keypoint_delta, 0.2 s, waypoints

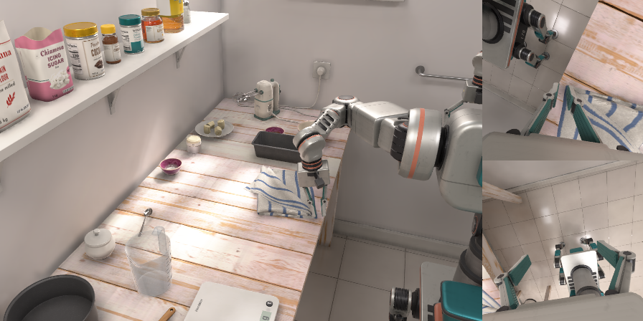R 823 724 1390, 0 100 0, 94 0 -34, 144. L 250 887 1131, 19 98 -3, -98 19 12, 19. Camera 1720, -1 52 85, 100 1 0

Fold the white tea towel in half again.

R500500500496499501504500498 L493471501501500499501500500
